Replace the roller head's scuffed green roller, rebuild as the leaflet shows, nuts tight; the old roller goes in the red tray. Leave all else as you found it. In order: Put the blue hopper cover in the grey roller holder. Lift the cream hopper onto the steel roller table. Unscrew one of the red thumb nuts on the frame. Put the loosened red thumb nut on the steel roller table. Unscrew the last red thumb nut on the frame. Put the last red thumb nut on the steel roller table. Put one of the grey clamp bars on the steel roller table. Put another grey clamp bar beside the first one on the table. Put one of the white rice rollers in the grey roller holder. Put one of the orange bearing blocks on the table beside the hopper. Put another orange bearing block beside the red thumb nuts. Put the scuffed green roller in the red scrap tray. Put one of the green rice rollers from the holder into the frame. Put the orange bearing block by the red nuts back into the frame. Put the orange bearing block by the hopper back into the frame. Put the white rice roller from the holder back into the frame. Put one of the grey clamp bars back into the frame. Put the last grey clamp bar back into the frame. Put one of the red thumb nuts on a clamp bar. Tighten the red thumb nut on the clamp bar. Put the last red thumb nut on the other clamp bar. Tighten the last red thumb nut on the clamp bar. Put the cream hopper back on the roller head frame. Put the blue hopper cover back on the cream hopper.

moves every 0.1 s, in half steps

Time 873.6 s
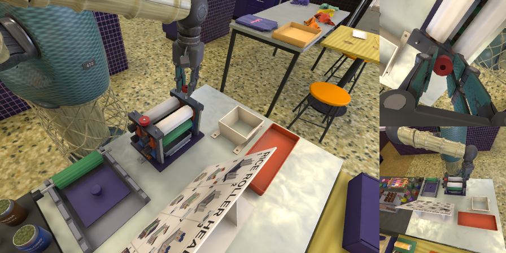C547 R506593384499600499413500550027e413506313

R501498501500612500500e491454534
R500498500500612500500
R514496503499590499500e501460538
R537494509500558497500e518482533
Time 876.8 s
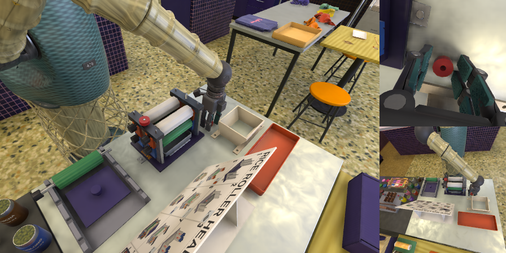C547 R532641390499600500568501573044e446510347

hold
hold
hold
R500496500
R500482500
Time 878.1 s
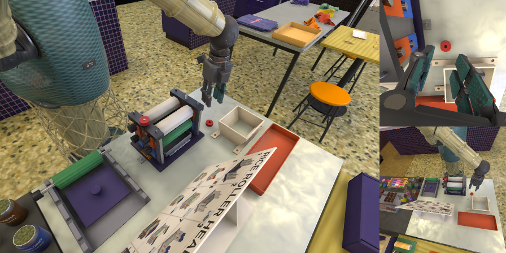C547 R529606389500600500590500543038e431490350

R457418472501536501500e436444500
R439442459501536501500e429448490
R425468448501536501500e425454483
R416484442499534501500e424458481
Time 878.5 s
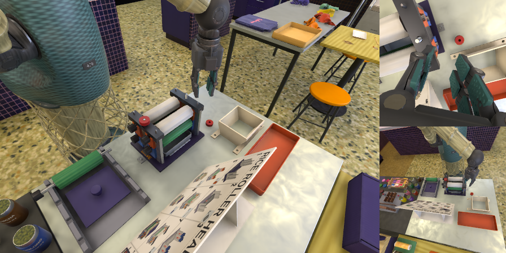C547 R519593382500600500598500521038e415478348

R415490440499534501500e423460483
R415492443499536501500e422464486
R415492443501536501500
R413492442501534501500
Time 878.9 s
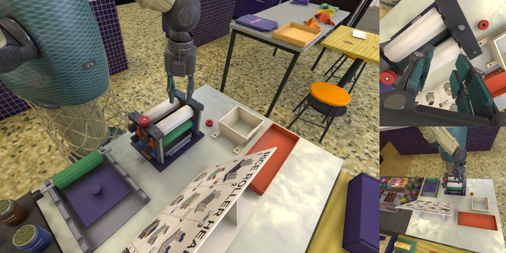C547 R498591368500600500600500491038e398470345

R415492443499534501500e422470494
R416492445499536501500
R420494446500536503500
R436508456500532503500
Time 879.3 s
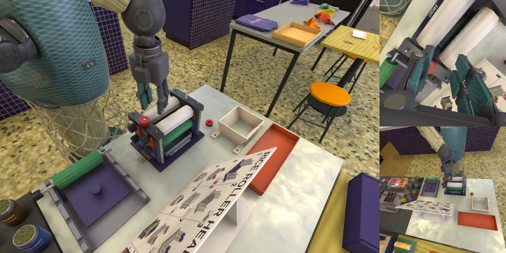C547 R480589355500600500594500465038e381464344

R457520469499526501500e476490504
R480516485499514501500e493498501
hold
R497500500
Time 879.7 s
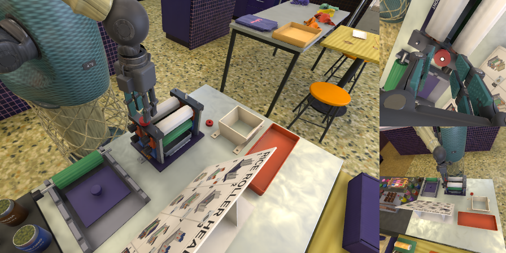C547 R475592351500600500589500454038e377463344

R499500501
hold
hold
R503520500
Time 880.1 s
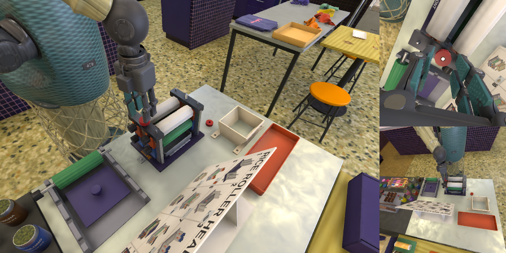C547 R474592351499600500589500454038e378463344

R503540500500502500500
R501540501
R501526501
hold
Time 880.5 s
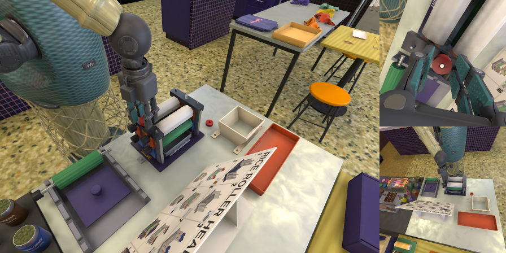C547 R475599351499600500588501453038e383464345

hold
R500500500500500500462
Re500502494
hold
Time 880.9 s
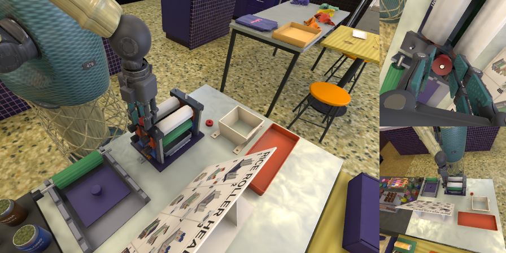C547 R475600351499600500588501453033e383464344

hold
hold
hold
R500498500500456500500e489518463
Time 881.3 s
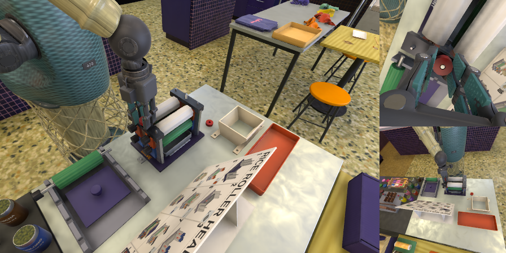C547 R474600351499600500590501456028e383464344

R501500501500412500500e480538425
R500500500500394500500
R500500500501394499500e479554409
R501500501501394501500
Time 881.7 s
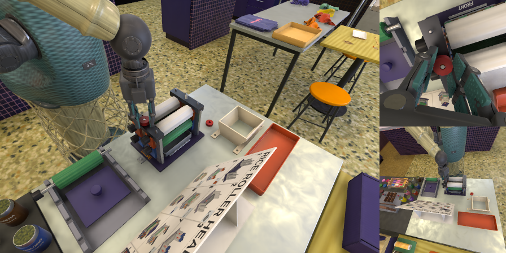C547 R474600351499600499595501531028e379473328

R500500500503394500500e485560418
R500500500503394500500e485562423
R500500500501394501500e489562430
R500500500500396500500
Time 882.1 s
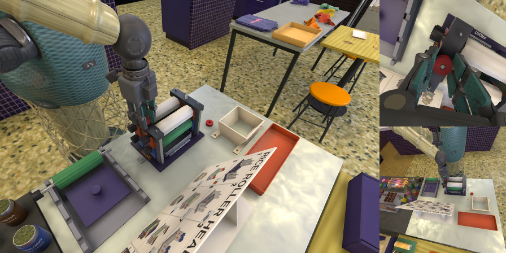C547 R474600351499600499545501590028e376485312

R501500501500396500500e494554445
R500500500501396501500
R500500500503396500500e497552456
R500502500503394500500e495552457
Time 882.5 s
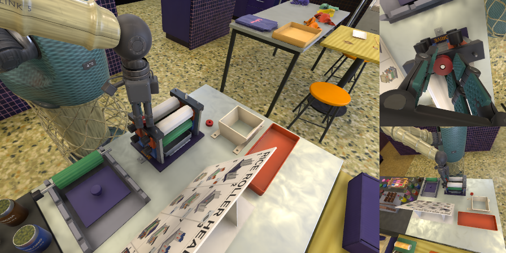C547 R475600351499600499469501595028e375496302

R500502500501394499500e497552462
R500502500503396500500
R500502500501396501500e501546469
R500502500501396501500
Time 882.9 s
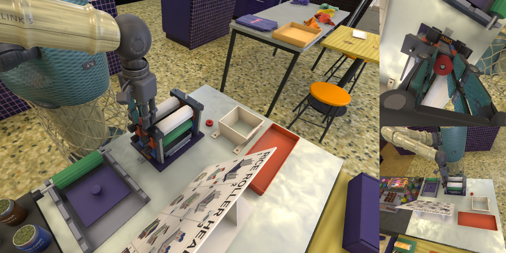C547 R475599351499600499411500545028e375506295

R500502500501394501500e502542473
R500502500501394501500
R500502500501396501500e503540477
R500502500501396501500
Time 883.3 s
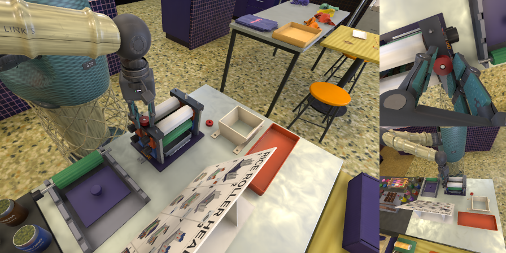C547 R475599351500600499402500478028e375514290

R500502500501394501500e505538482
R500502500501394501500
R500502500501396501500e506532486
R500502500501394501500
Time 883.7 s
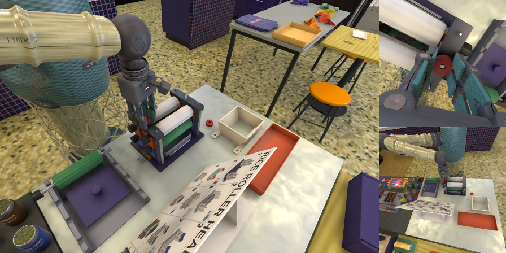C547 R475599351500600500446499416028e375521286

R500502500500402500510e504532487
R500502500500438500500
hold
hold
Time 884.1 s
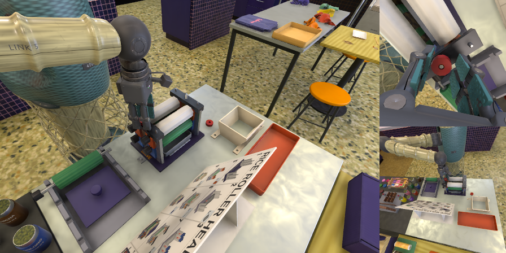C547 R474600351500600500491500400038e375525285

hold
hold
hold
R501500501500542500500
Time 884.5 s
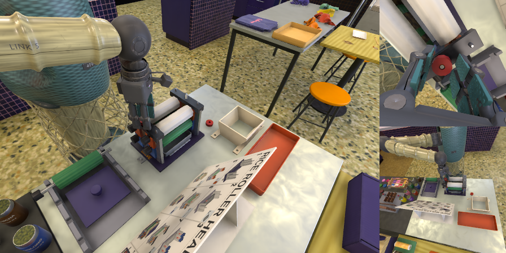C547 R475600351500600500487500401038e376525285

R500500503500586500500e498472513
R500498503499604501500e498472513
R499498501499604501500
R500500500500604500500e497470514
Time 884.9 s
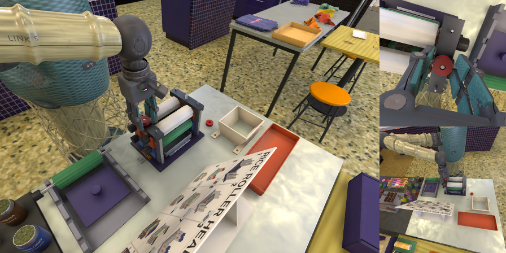C547 R475600351499600500422499437038e375519287

R501500501499604499500
R501500501500606500500e500468517
R501498501500608500500
R500498500500608500500e498464521
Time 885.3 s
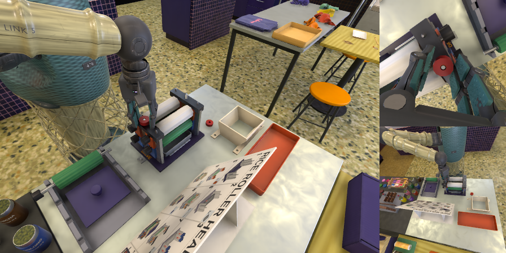C547 R475600351499600500401499512038e375512291

R499498501497608500500
R499500501499608501500e499462525
R501498501500610500500
R501500499500608500500e499460528
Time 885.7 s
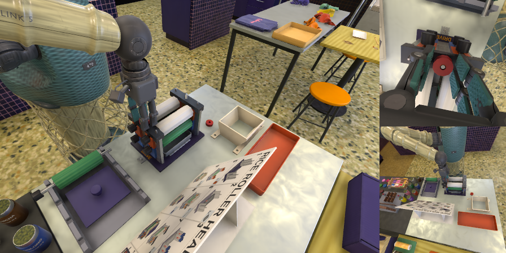C547 R475600351499600500440500580038e375503297

R500498500500608500500
R500498503499610501500e502452537
R500498503497608500500
R501500501499608499500e503450544
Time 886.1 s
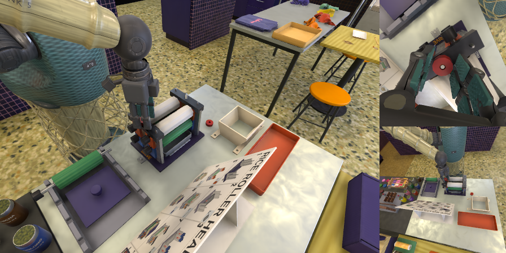C547 R475600351499600499517501599038e375493305

R500498500500610500500
R500498500500610500500e507448554
R500498500499608501500
R499500501500608500500e511444567
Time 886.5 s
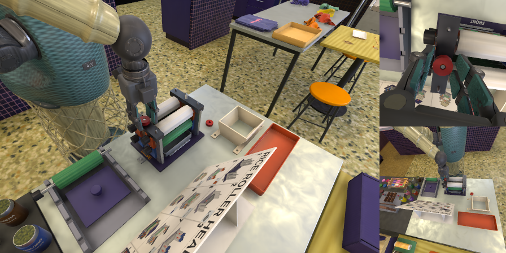C547 R475600351499600500578501563038e377481317

R501498501499610499500e513446571
R500498500500608500500
R500498500500608500500e520448584
R501498501499608501500e522450590
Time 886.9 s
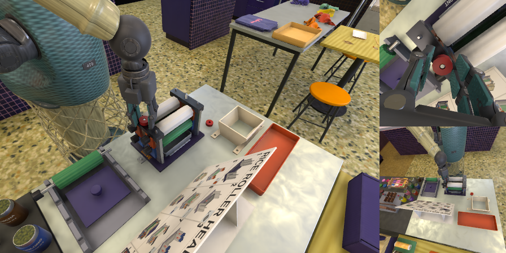C547 R475600351499600500597501476038e380470333

R501498501499608501500e525456592
R500500500499576499500
R500500500499532499500
R499500499500506500500
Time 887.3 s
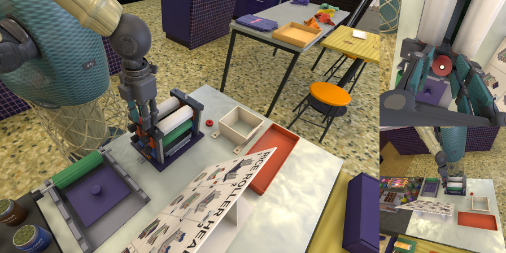C547 R475600351499600499578500437038e384463348

R500500500500500500462
hold
hold
hold
hold
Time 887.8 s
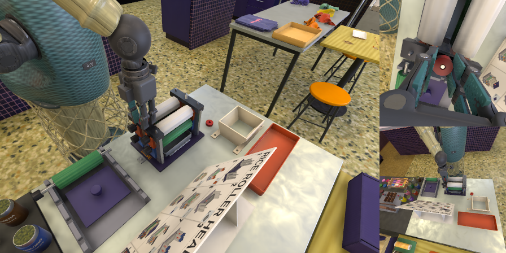C547 R474600351499600499577500437027e384463348

hold
R503498500500454500500e487520452
R501500501501408501500
R500500500503388500500e474550400
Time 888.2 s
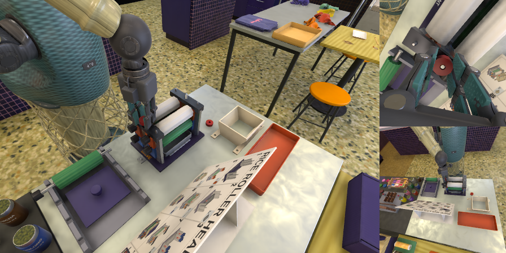C547 R474600351499600499597501475027e382466340

R500500500503388500500e475556399
R501500501501388501500
R501500501501388501500e483562413
R501500501501386501500
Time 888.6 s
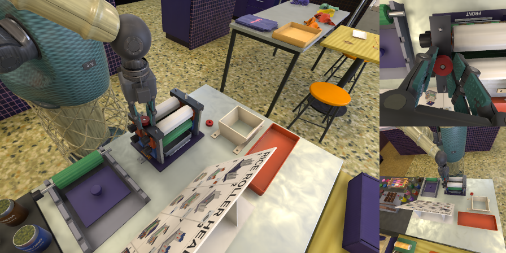C547 R474600351499600499584501554027e377478321

R500500500501388501500e489564425
R500500500501388501500
R500500500501388501500e494560439
R500500500503390500500
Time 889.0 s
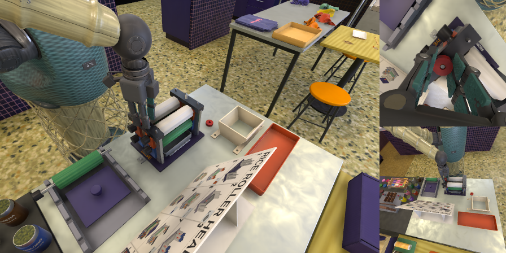C547 R475600351499600499516501599027e375490307

R500500500503388500500e494558450
R500502500501388501500
R500502500501388501500e499554459
R500502500501388501500
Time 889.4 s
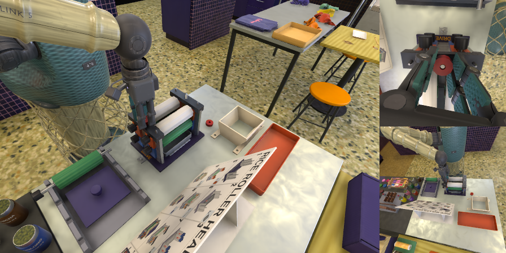C547 R475599351499600499446501584027e375501298

R500502500503390500500e501550466
R500502500501392501500
R500502500501392501500e502544473
R500502500501394501500
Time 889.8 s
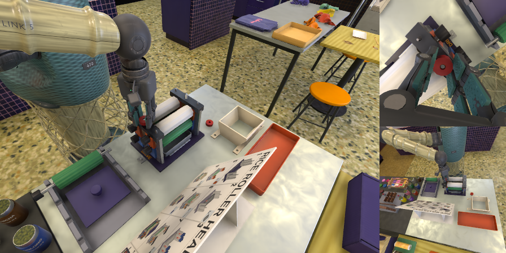C547 R475599351500600499400500509027e374510292

R500502500501394501500e505540479
R500502500501394501500
R500502500501394501500e505538482
R500502500501396501500
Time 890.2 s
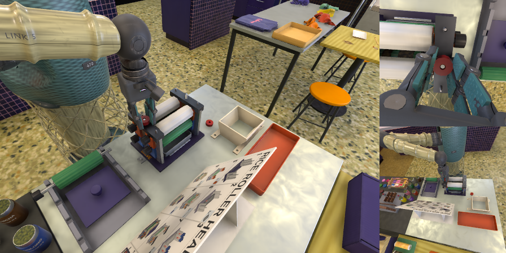C547 R475599351500600500417500444027e375518288

R500502500501394501500e506534486
R500502500500394500500
R500502500500394500500e504532487
R500502500500394500500
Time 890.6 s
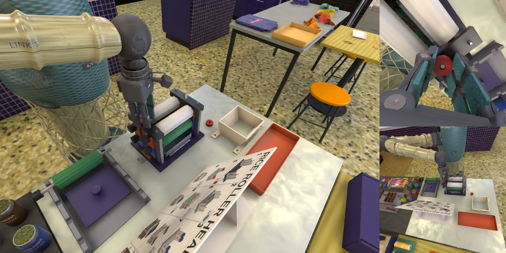C547 R475599351499600500491500400027e376525285

R500502500500394500500e506530489
R500504500500414500510
R500504500500456500500
hold
